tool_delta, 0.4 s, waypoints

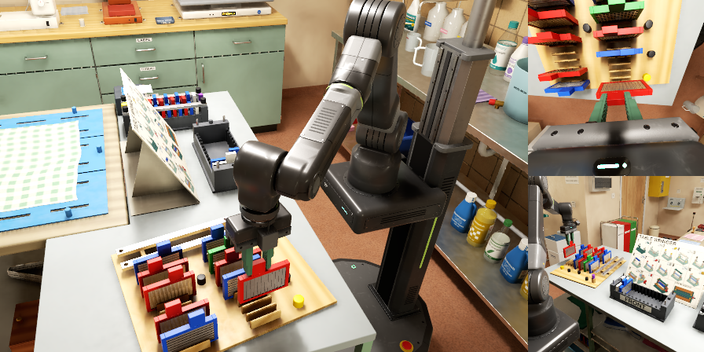R 4 621 601, -1 100 0, 88 1 47, 29. Base. Camera 1630, 2 57 82, 100 -3 0

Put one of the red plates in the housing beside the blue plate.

R587524458499500502471 B500500500
